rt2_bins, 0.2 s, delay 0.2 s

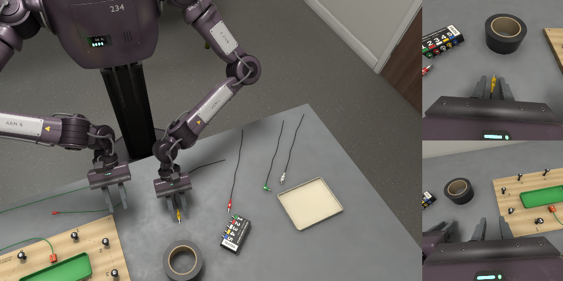R 513 -96 118, 71 0 -71, 0 -100 0, 28. L 545 72 24, 69 0 -72, 0 -100 0, 28. Camera 941 23 1013, -53 19 -83, 30 95 3

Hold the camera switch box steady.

0 131 147 121 128 128 124 189 134 147 137 130 130 108 103
